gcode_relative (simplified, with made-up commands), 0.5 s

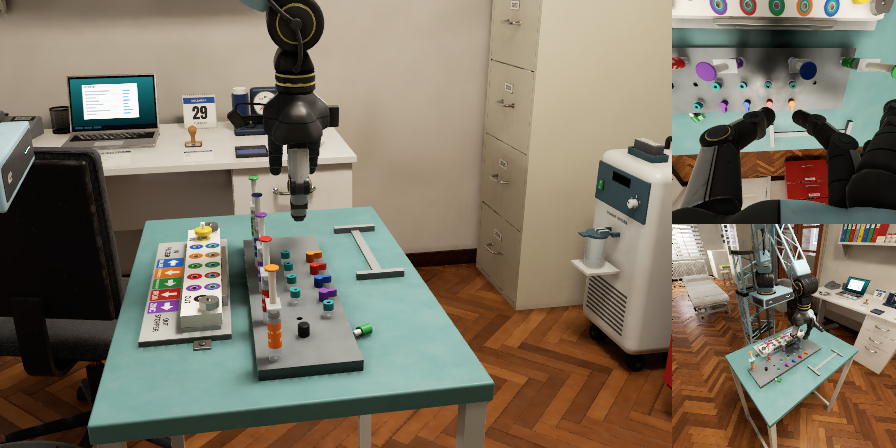R 616 -214 134, 0 6 -100, 16 98 6, 22, tips 0 -24 176, 30 125 156, 0 21 178, -30 125 157. Camera 395 -1228 466, 25 91 -34, 96 -27 -1

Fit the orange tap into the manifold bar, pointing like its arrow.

G91 G1 X20.4 Y18.1 Z-62.5 A-0.3 B0.1 C-5.1 S22.4
